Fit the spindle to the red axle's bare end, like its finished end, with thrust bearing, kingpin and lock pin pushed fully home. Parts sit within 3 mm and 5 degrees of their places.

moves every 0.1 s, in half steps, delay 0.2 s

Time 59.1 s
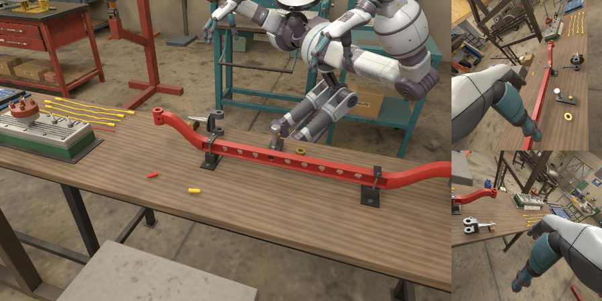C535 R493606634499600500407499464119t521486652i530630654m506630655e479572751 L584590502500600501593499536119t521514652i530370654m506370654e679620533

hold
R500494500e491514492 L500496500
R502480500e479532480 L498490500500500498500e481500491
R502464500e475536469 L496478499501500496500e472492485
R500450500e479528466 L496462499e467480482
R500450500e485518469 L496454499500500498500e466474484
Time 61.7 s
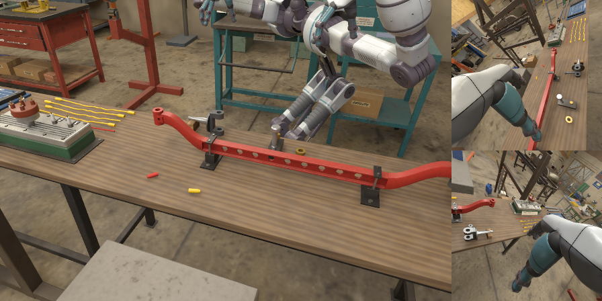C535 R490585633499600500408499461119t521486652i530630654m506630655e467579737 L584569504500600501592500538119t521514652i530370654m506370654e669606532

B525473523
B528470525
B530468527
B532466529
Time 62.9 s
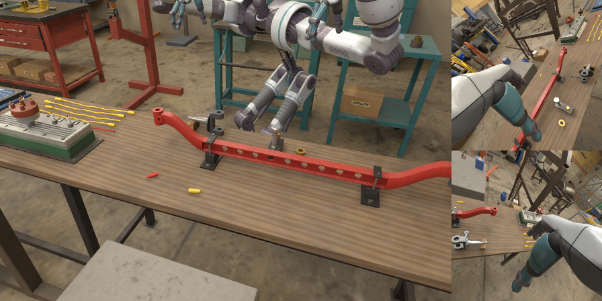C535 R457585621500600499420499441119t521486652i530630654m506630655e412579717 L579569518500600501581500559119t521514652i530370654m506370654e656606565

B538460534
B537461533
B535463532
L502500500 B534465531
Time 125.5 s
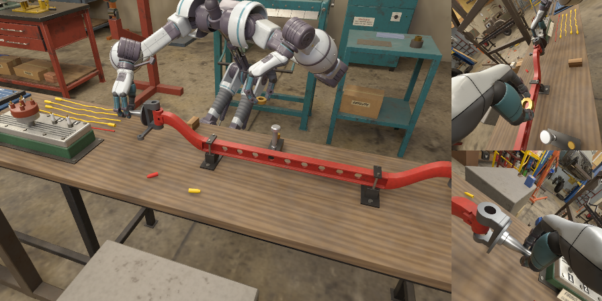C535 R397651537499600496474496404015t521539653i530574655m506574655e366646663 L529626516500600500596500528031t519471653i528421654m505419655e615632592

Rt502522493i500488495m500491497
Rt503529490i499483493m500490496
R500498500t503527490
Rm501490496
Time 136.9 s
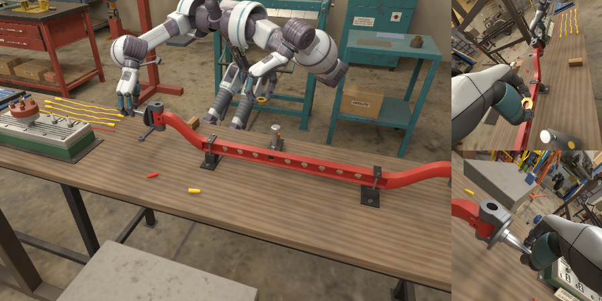C535 R401650536494600501472499404007t523543652i531571654m505570654e364634660 L529627516500600500596500528031t520471653i530422654m505419655e615632592

R491494505t497522492m501490495
hold
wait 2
R491494505
R491496505
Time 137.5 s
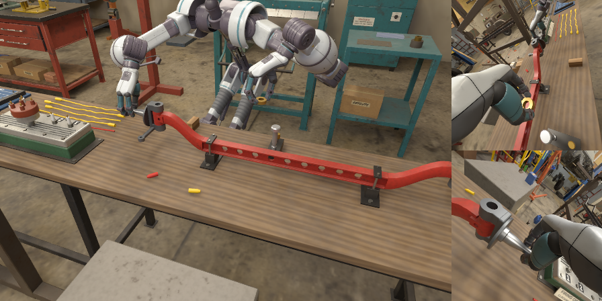C535 R401650536494600501473499404006t523544652i531571654m505570654e364634660 L529627516500600500596500528031t520471653i530421654m505419654e615632592

Rt501523491i498484493m501492496
R495492505t503523491i498484494m501492497
R495494505
hold
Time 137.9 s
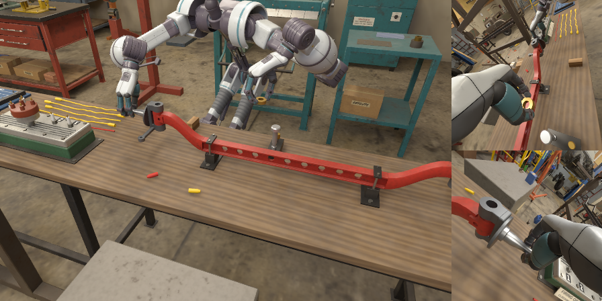C535 R401651537494600501473499404003t523547652i530570654m506569653e364635660 L529627516500600500596500528031t520471653i530421654m505419654e615632592

hold
hold
hold
R495488505t500510497i500490497m500495498
Rt500499500i500499500m500499500
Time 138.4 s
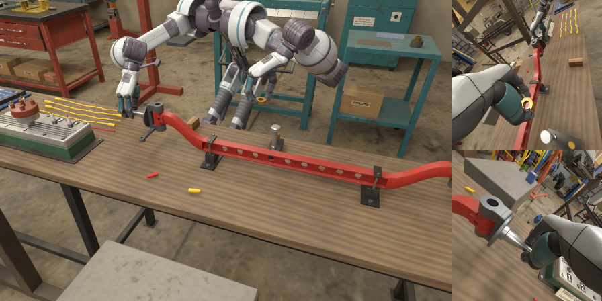C535 R400652537494600501473499404002t524549651i529571654m506570655e364635660 L529627516500600500596500528031t520471653i530421654m505419654e615632592

Ri500501500m500501500 Lt506463488
hold
Rt500500499i500499499m500500499
Rt500500499i500499499m500499499
Rt499496500i500502499m500503498
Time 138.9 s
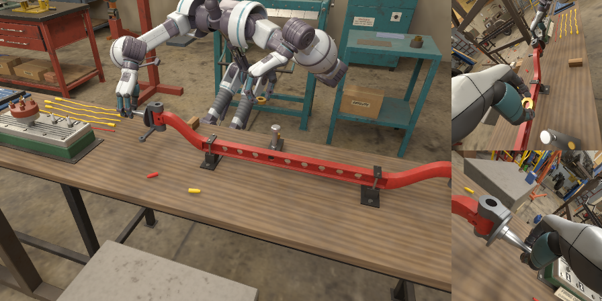C535 R400651537494600501472499404008t524546652i530576655m506574656e364635661 L528626516500600500596500528031t522471653i530421654m505420654e615632592

Rt498488501i500507499m500510498
Rt497486502i500508499m500510498
Ri500507499
Rt499497501i500502500m500501500
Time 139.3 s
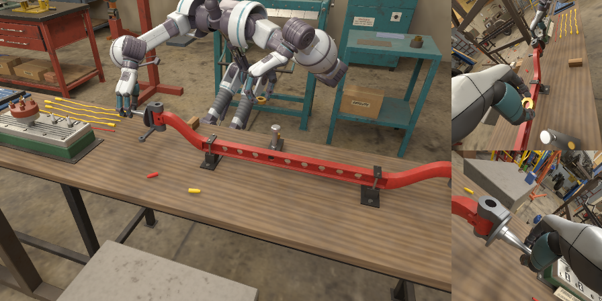C535 R400650537494600501472499404021t523539652i530580654m506580654e363635661 L528626516500600500596500528031t522471653i530421654m505420654e615632592

Ri500499501
R500500498t500502500
R505498495500504498500
R508496491498508498500
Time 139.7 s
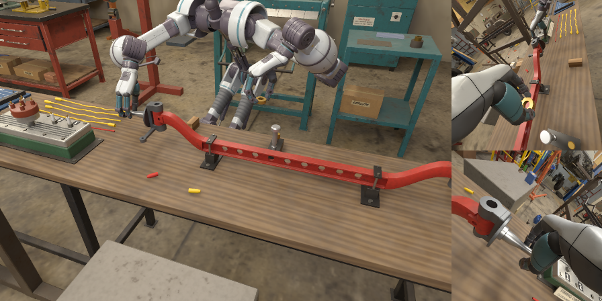C535 R400650537494600501472499404031t522533653i530584654m506583654e364635661 L529626516500600500596500528031t522471653i530421654m505420654e615632592

R508496489498508498500
R505498493500506498500
hold
hold
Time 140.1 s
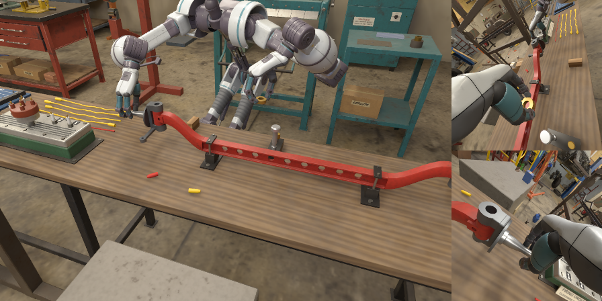C535 R401650535495600500468499405029t522533653i530583655m506583654e365635659 L529626516500600500596500528031t522471653i530421654m505420654e615632592

R500500500
hold
R500502498t500503500i500496500m500498500
R498504498500496498500t500504500i500495500m500496500 Lt503463488m501514495
R499506496501494496500t499504500i500495500
Rt499504500i500494500m500496500
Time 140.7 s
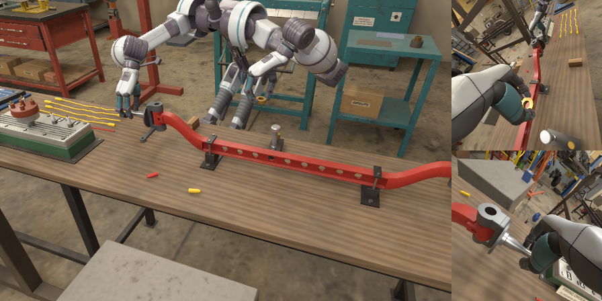C535 R401650535496600501467499405028t522534653i530582655m506583654e366635658 L529626516500600500596500528031t522471653i530421654m505420654e615632592

Rt500504500i500495500m500496500
Rt500504500i500494500m500496501
Rt500504500i500494500m500496501
Rt500499500i500499500m500495500
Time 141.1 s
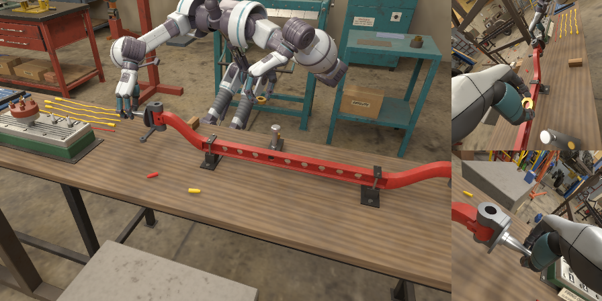C535 R401651534497600501470500405017t521539653i530575655m506578654e366635658 L529626516500600500596500528031t522471653i530421654m506420655e615632592

Ri500500499m500494500
Rt501508498i500493498m500498499
Rt502523493i500484495m500495497
Rt504535487i499477491m500492495
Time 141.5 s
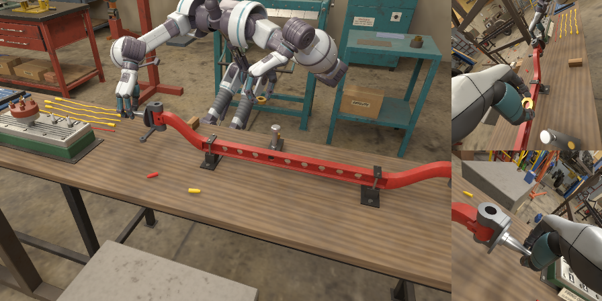C535 R401651534497600501470500405015t521538654i530573655m506573655e366635658 L529626516500600500596500528031t522471653i530421654m506420655e615632592

R500498502t504537484i499475489m500489494
R500496502500498502500t504535485
R502492502t504530487i500476490
R503486505499496504500t503524490i498476489m501493497
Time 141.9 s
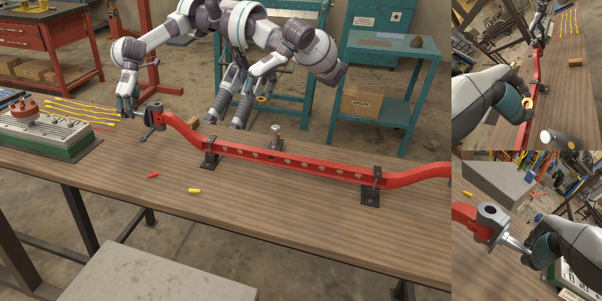C535 R401651535497600501470500405004t522546652i529569654m506571653e366636659 L529626516500600500596500528031t522471653i530421654m506420655e615632592

hold
R501482506499496504500
R503480505t504525489i503475489
R503480505497496504500t504527488i502477490m500494497
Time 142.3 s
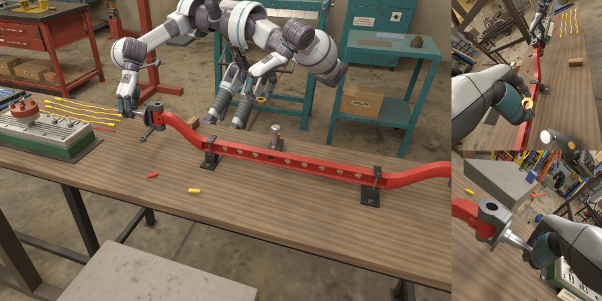C535 R401652535495600502472500404000t521551650i526568654m506567652e365636659 L529627516500600500596500528031t521471653i530421654m506420655e615632592

R503480505
R501478508
R499480508500498502500
R497480508
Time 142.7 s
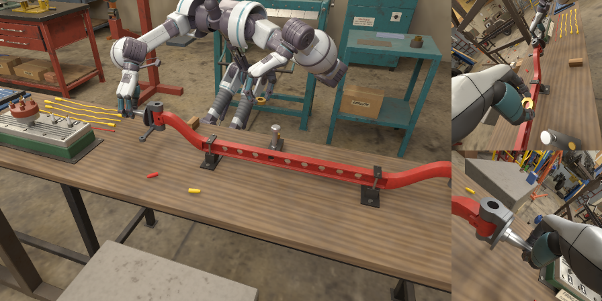C535 R401652535494600501473499404000t523551651i528569654m506567652e365635659 L528627515500600500596500528031t521471653i530421654m506420655e615632592

hold
R499480506498498500500
hold
hold
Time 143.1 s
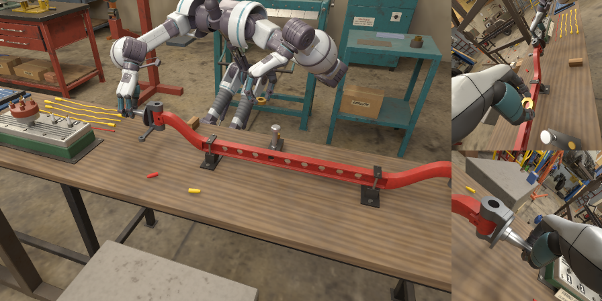C535 R401652536493600502474500404000t524551651i529569654m506567653e364635660 L529627515500600500596500528031t521471653i530421654m506420655e615632592

hold
Rt501514495i500487496m500497499
Rt500501500i500499500m500499500
R501482504498502502500t500499500i500500499m500501500
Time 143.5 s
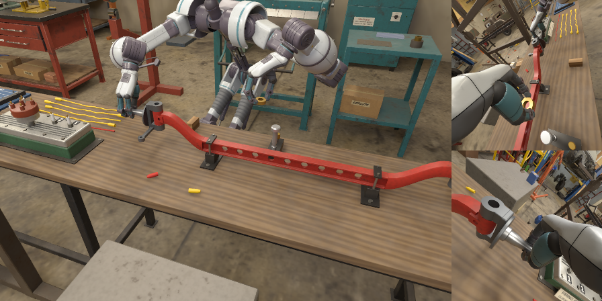C535 R400652536493600501474500403000t524551651i529569654m506567653e364635660 L528627515500600500596500528031t521471653i530421654m506420655e615632592

Ri500499499
R504488503500502500500t500501499i500499499m500500498
R502494502i500499499
R502496500500502500500t500500498i500503499m500502498
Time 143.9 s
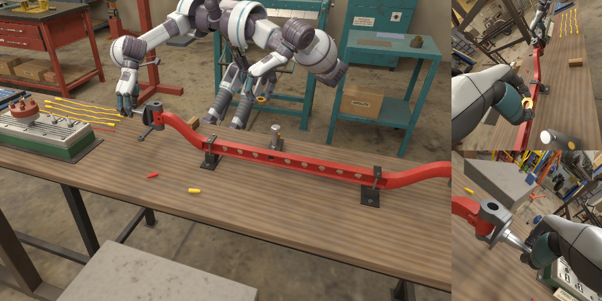C535 R400650537493600500473499404007t524545652i529573655m506572655e364635660 L528626516500600500596500528031t521471653i530421654m506420655e615632592

R502498502t499494499i500508499m500507498
R502498502t498488500i501513499m501513499
Rt498487500i501512499m501512499
Rt498491501i501505500m500507501
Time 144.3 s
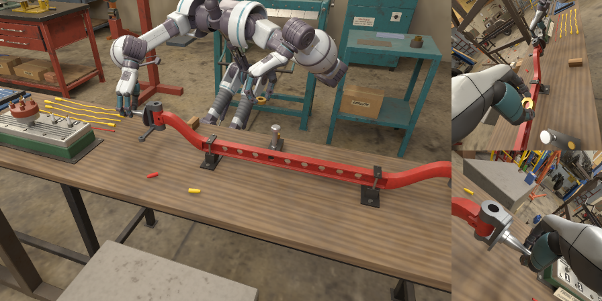C535 R400650537493600500472499404018t523540652i529579654m506578653e364635660 L529626516500600500596500528031t521471653i530421654m506420655e615632592

Rt499498501i500500501m500501502
Ri500497501m500498501
hold
R500496500t500498500i500502500m500502500 L496498501
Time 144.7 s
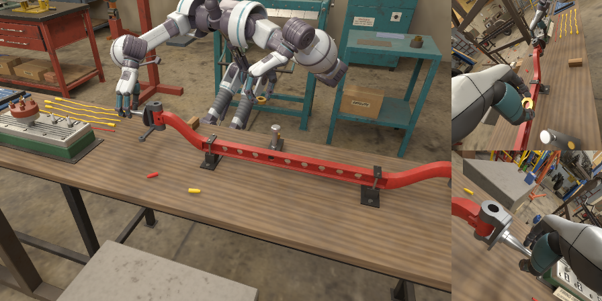C535 R400650537493600501472499404036t521530653i530586654m506586654e364635660 L529626516500600500596500528031t521471653i530421654m506420655e615632592

R498472502t500494500i500506500m500506500e497478495 L475500504500498500500
R493448507500502500500t500498500i500502500m500502500e490466496 L448500505500494500500
R467440527t500496500i500503500m500503500e475468516 L419500509500490500500
R446454546t500495500i500505500m500505500e461482538 L405500512500490500500
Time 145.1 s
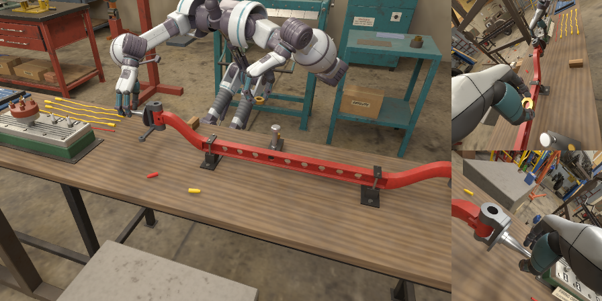C535 R400646537493600501472499404040t521528653i530588655m506589654e364634660 L525627516500600500596500529031t521471653i530421654m506420655e615631591

R441470549t500493500i500507500m500507500 L417498512498492502500
R453488539 L440498508498492502500e494462487
R467498529i500503500 L455500503499494504500e477516480
R469500525 L458502499499496504500e462544471
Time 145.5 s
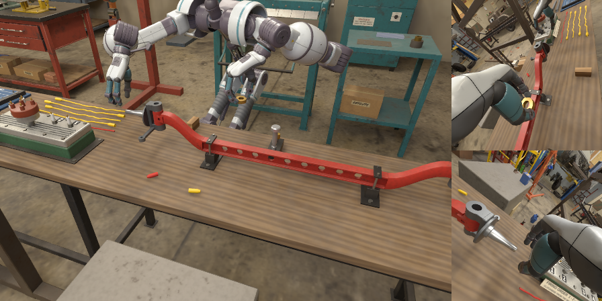C535 R390638545493600500471498404051t521522653i530594655m506594654e358629665 L509627519501600500594499535031t521471653i530421654m506420655e617615589

R465500529 L455502501500496502500e453556468
R448500542 L438500508500492500500e442558462
R432496555 L417498510500490500500
R420496568 L400500514500490500500
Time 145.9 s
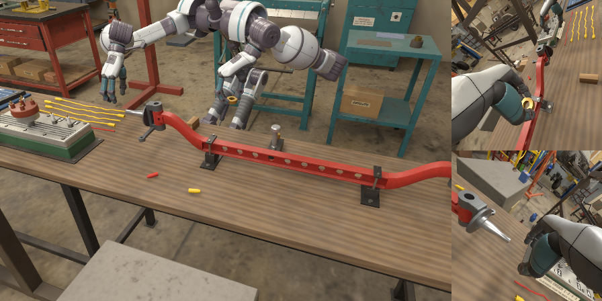C535 R384638551493600501471499404055t521521653i530596655m506596654e353630672 L500627519500600500592500539031t521471653i530421654m506420655e610621584

R415498573 L394500513500488500500
R413498572e459502584 L392502512498488500500
R413498572e461498585 L392500512498488502500
R412496574e465496585 L392502512500488502500
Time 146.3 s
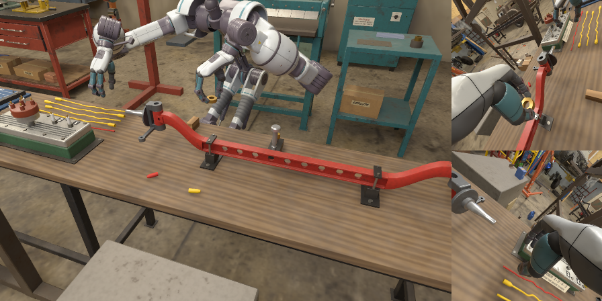C535 R367637565493600501471498404055t521521653i530596655m506596654e345632686 L480628521500600500589500546031t521471653i530421654m506420655e593632574

R414496575e469498586 L390502512500488500500
R412496574 L390500512500488500500
R412498574 L390502512498488500500
R412496574 L393502510498488502500
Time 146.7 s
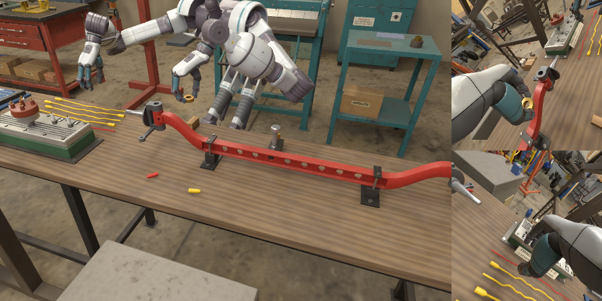C535 R350637580493600501471498404055t521521653i530596655m506596654e338631704 L458628524500600500585500553031t521471653i530421654m506420655e572637565

R413496572 L394502513498488502500
R424498564 L409500511500488502500
R441498551e491490555 L427500510500492500500
R464498530 L457500505
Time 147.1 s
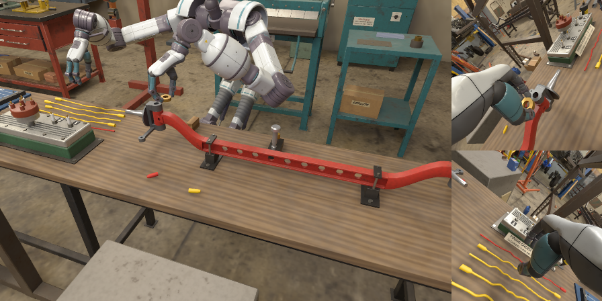C535 R332636595493600501471499404055t521521653i530596655m506596654e334631721 L436629526500600500580500561031t521471653i530421654m506420655e551640560

R486498512 L482500501498498500500
hold
L502500498500500502500
hold
